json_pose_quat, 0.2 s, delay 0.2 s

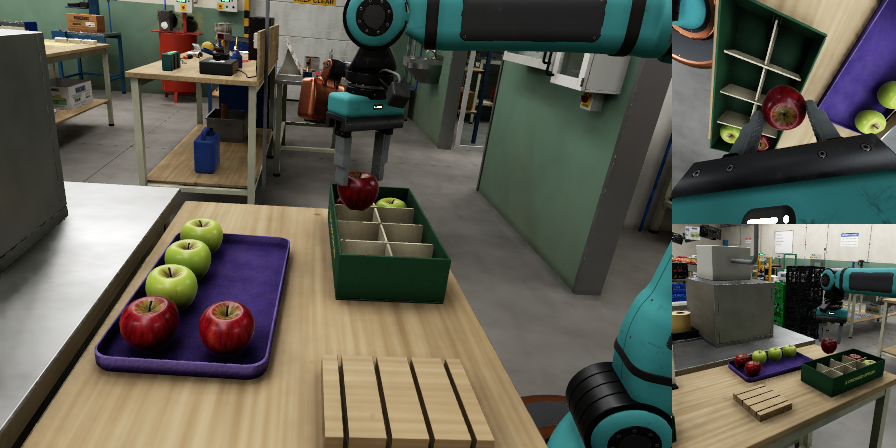R 544 -57 1017, 0 1 -100, 80 60 1, 59. Camera 591 675 1238, -2 -92 -39, -100 -1 8
{"arm": {"position": [0.544, -0.057, 1.017], "rotation": [0.000, -0.448, -0.894, -0.004], "gripper": 0.059}}

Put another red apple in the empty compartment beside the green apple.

{"arm": {"position": [0.480, -0.128, 1.014], "rotation": [-0.002, -0.376, -0.926, 0.000], "gripper": 0.057}}
